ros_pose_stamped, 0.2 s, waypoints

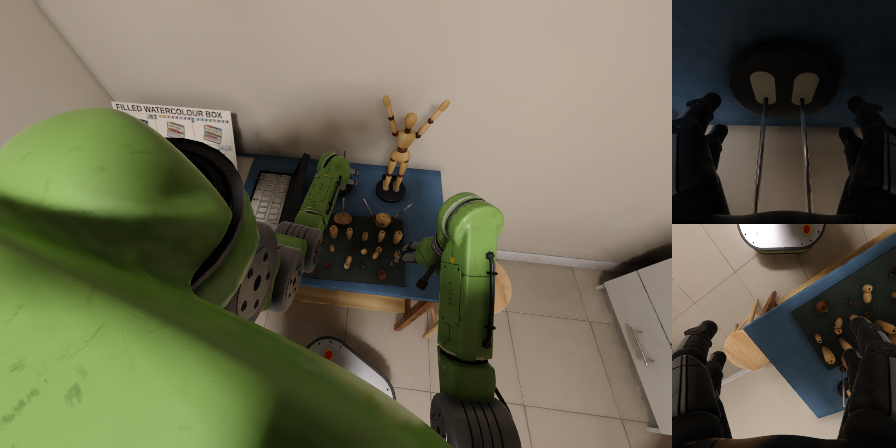R 389 6 976, 0 0 -100, 0 100 0, 126, tips 18 -74 147, 18 74 147, -18 74 147, -18 -74 147. L 631 445 784, 48 28 -83, -50 86 0, 125, tips 18 71 147, 18 -70 147, -18 -70 147, -18 70 147. Base. Head 37 60. Camera 86 42 1601, 40 30 -87, 61 -80 0
right_pose: {position: {x: 0.3886, y: 0.0064, z: 0.9763}, orientation: {x: 0.000, y: -1.000, z: 0.001, w: 0.001}}
right_gripper: {position: 0.1261}
right_thumb: {thumb_x: 0.0184, thumb_y: -0.0738, thumb_z: 0.1467}
right_index: {index_x: 0.0184, index_y: 0.0736, index_z: 0.1467}
right_middle: {middle_x: -0.0184, middle_y: 0.0736, middle_z: 0.1467}
right_ring: {ring_x: -0.0184, ring_y: -0.0736, ring_z: 0.1467}
left_pose: {position: {x: 0.6306, y: 0.4452, z: 0.7837}, orientation: {x: -0.249, y: 0.924, z: 0.077, w: 0.279}}
left_gripper: {position: 0.1253}
left_thumb: {thumb_x: 0.0184, thumb_y: 0.0709, thumb_z: 0.1469}
left_index: {index_x: 0.0184, index_y: -0.0704, index_z: 0.1471}
left_middle: {middle_x: -0.0184, middle_y: -0.0704, middle_z: 0.1471}
left_ring: {ring_x: -0.0184, ring_y: 0.0704, ring_z: 0.1471}
base: {forward: 0.0000, left: 0.0000, turn_left: 0.000}
head: {pan: 0.651, tilt: 1.047}

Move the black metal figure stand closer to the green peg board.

right_pose: {position: {x: 0.3886, y: 0.0062, z: 0.9761}, orientation: {x: 0.000, y: -1.000, z: 0.000, w: 0.001}}
left_pose: {position: {x: 0.6386, y: 0.4501, z: 0.7683}, orientation: {x: -0.248, y: 0.924, z: 0.078, w: 0.280}}
left_gripper: {position: 0.1261}
left_thumb: {thumb_x: 0.0184, thumb_y: 0.0709, thumb_z: 0.1459}
left_index: {index_x: 0.0184, index_y: -0.0719, index_z: 0.1470}
left_middle: {middle_x: -0.0184, middle_y: -0.0719, middle_z: 0.1470}
left_ring: {ring_x: -0.0184, ring_y: 0.0719, ring_z: 0.1470}
